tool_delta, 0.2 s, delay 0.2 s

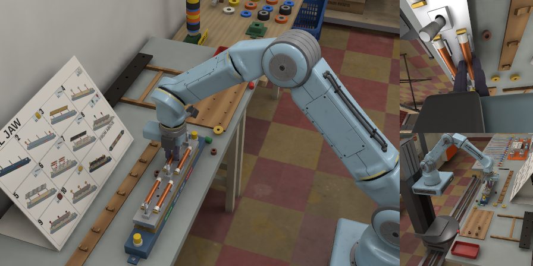R -71 926 969, 0 100 0, -94 0 34, 11. Base. Camera 1003, 0 66 75, 100 0 0

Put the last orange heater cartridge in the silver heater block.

R500500501500500499515
